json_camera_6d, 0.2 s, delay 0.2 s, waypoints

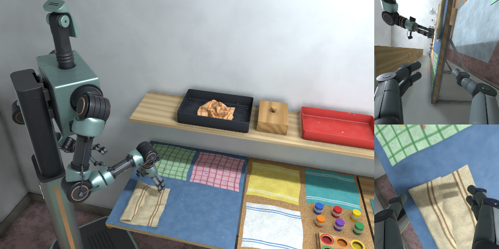R -178 277 1599, -2 68 73, 83 42 -37, 120, tips 0 -69 146, 12 68 147, -12 68 147. L -450 180 1785, 91 31 -27, -14 86 49, 61, tips 0 39 146, 12 -38 147, -12 -38 146. Base. Camera 1975, 2 -82 -56
{"right": {"position": [-0.178, 0.277, 1.599], "rotation": [0.555, -0.602, 0.574, 0.832, 0.415, -0.368], "gripper": 0.120, "thumb": [0.000, -0.069, 0.146], "index": [0.012, 0.068, 0.147], "middle": [-0.012, 0.068, 0.147]}, "left": {"position": [-0.450, 0.180, 1.785], "rotation": [-0.386, 0.412, -0.825, -0.144, 0.857, 0.495], "gripper": 0.061, "thumb": [0.000, 0.039, 0.146], "index": [0.012, -0.038, 0.147], "middle": [-0.012, -0.038, 0.146]}, "base": [0.000, 0.000, 0.000]}

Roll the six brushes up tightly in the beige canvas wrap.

{"right": {"position": [-0.175, 0.289, 1.583], "rotation": [0.758, -0.451, 0.470, 0.652, 0.522, -0.550], "gripper": 0.120, "thumb": [0.000, -0.069, 0.146], "index": [0.012, 0.068, 0.147], "middle": [-0.012, 0.068, 0.147]}, "left": {"position": [-0.450, 0.179, 1.785], "rotation": [-0.388, 0.407, -0.827, -0.148, 0.858, 0.491], "gripper": 0.061, "thumb": [0.000, 0.040, 0.146], "index": [0.012, -0.038, 0.147], "middle": [-0.012, -0.038, 0.147]}, "base": [0.000, 0.000, 0.000]}
